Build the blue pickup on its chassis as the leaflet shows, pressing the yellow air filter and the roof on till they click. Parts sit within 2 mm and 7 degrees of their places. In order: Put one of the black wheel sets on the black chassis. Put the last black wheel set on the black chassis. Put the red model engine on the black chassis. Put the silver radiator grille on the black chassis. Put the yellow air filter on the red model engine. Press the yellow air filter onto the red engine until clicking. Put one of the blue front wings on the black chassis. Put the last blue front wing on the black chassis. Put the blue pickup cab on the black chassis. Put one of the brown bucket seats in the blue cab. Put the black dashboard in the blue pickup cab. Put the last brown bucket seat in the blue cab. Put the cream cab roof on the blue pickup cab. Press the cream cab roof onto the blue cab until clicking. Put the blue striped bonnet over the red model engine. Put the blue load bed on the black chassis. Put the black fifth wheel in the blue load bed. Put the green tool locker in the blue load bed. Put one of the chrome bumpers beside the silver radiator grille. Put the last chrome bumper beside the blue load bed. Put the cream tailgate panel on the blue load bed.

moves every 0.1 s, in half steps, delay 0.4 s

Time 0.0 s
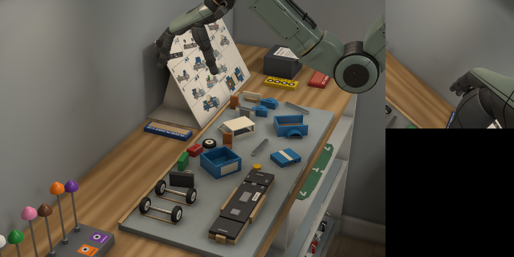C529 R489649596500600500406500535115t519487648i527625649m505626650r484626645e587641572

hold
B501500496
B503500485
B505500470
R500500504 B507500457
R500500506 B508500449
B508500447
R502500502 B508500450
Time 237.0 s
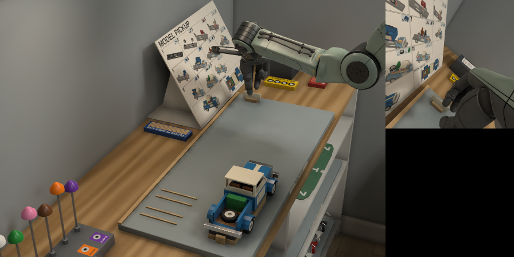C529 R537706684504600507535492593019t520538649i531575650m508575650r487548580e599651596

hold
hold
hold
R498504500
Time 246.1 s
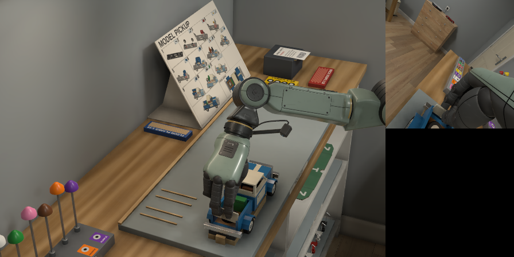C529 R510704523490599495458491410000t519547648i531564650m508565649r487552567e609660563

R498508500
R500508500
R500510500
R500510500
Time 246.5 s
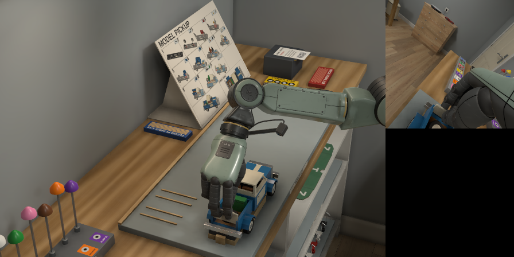C529 R510706523495600493458491410000t519547648i531564650m508565649r487552567e606659563

R500508500
R500506500
R502504500
hold
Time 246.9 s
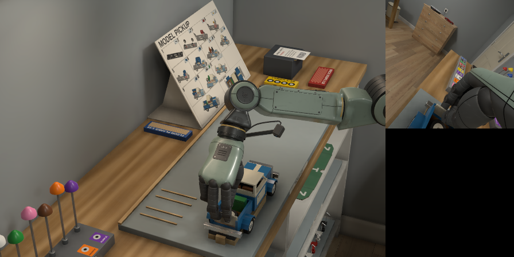C529 R510708523497600492457491410000t519547648i531564650m508565649r487552567e605659563

hold
Rt502517494i498491497m500493497
Rt500505498i499497499m500498499
Rt500499500i500501500m500501500
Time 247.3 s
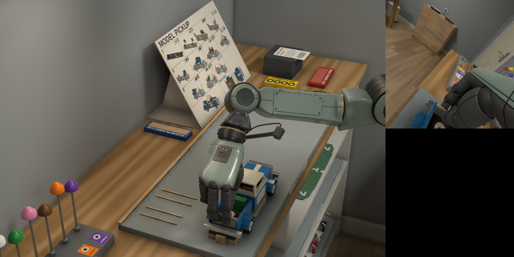C529 R510709523497600492457491410000t519547648i531564650m508565649r487552567e605659563

hold
Rt500499500i500501500m500501500
Rt500499500m500501500
Rt500496500i500503500m500503500
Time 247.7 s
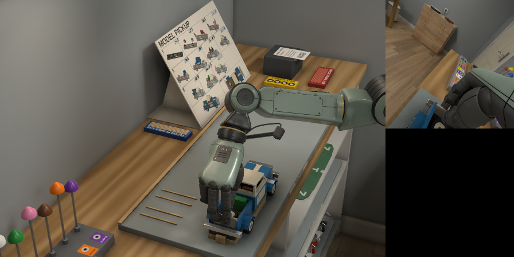C529 R510709523497600492457491410000t519546648i531566650m508566650r487552567e605659563

Rt500493500i500506499m500506499r500498504
Rt500492500m500505500r500498506
Rt500491501m500503500r500499506
R500500500i500501501r500499507
R500488500t500493502r500499506
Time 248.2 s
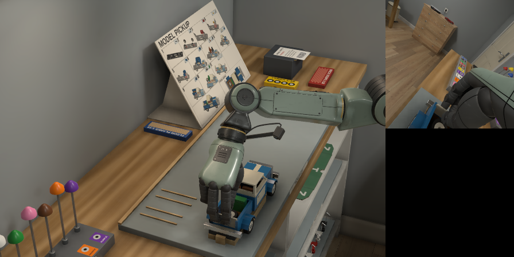C529 R510709523497600492457491410002t519546648i531567650m508568650r487552567e605659563

R502472502i500499500r500498505
R500458500t500501501r500499503
R500458500t500504500
R500474500r500500501
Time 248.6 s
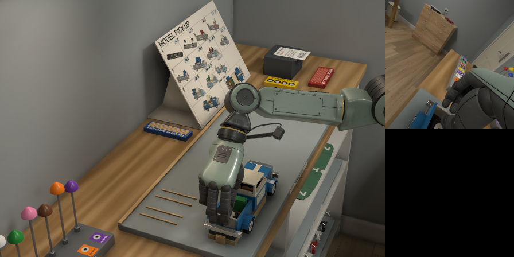C529 R510709523497600492457491410013t520540648i531573650m508572649r487550574e605659563

Rt500503499
hold
hold
R510488506500512500500t500497500i500503500m500503500
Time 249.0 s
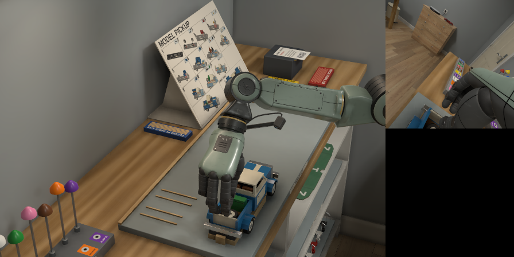C529 R510700523497600492457491410015t520538649i531572650m508572649r487548579e605658563

R523478515502524500500t500494500i500506500m500506500
R539468524504538498500t500491500i500509500m500509500
R549458528504550498500t500489500i500511500m500510500
R553452532504556496500t500488500i500512500m500511500
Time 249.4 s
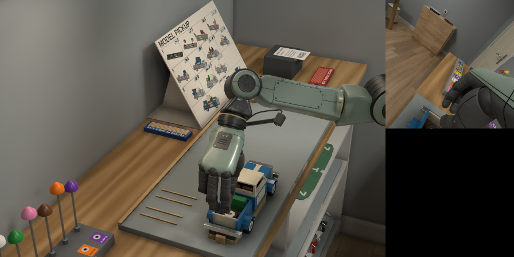C529 R510700523497600492457491410013t520540648i531572650m508572649r487548580e605658563

R555450534504558496500t500490500i500510500m500510500
R555452536504558496500
R555452536502558494500
R553452534502556494500
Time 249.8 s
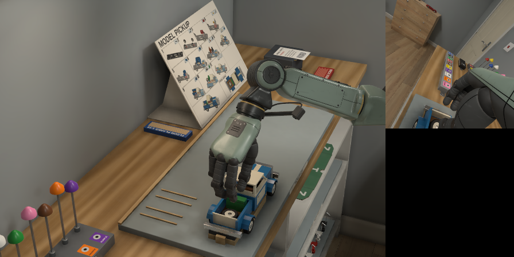C529 R517693528496600495434493425030t520532649i531580650m508581649r487548580e618662564

R547458530502552494500
R535476524502540494500
R523492517502526496500
R512500509502512496500
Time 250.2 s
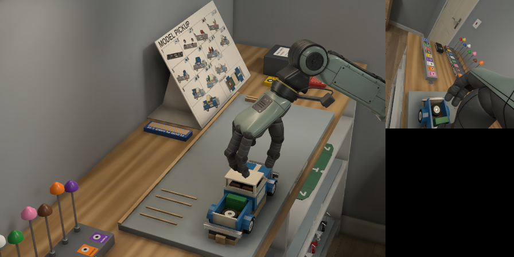C529 R529682536497600498408497461049t519522649i531590650m508591649r487548580e633664565

hold
hold
hold
hold
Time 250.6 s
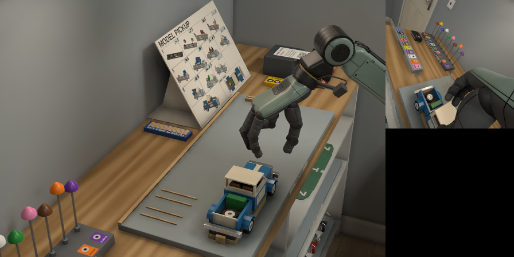C529 R538676542500600499400500492050t519522649i531590650m508591649r487548580e639665565

hold
hold
hold
hold
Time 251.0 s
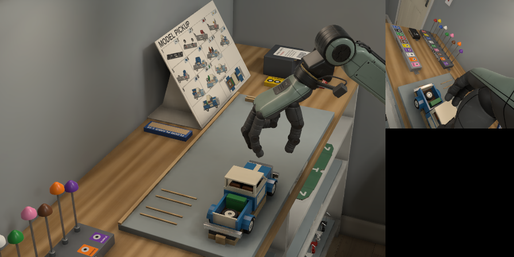C529 R538676542500600500400500492050t519522649i531590650m508591649r487548580e638665565

hold
hold
hold
hold
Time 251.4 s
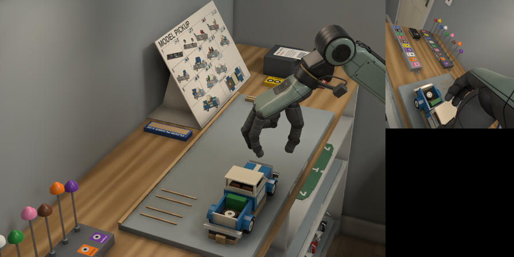C529 R538676542501600500400501492050t519522649i531590650m508591649r487548580e638665565

hold
hold
hold
hold
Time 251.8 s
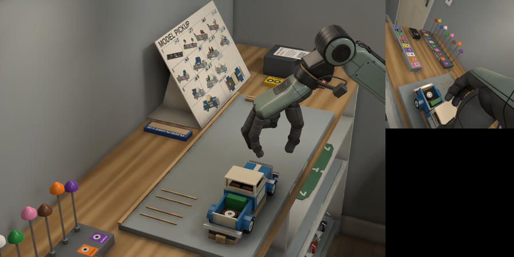C529 R538676542501600500400501492050t519522649i531590650m508591649r487548580e638665565

done
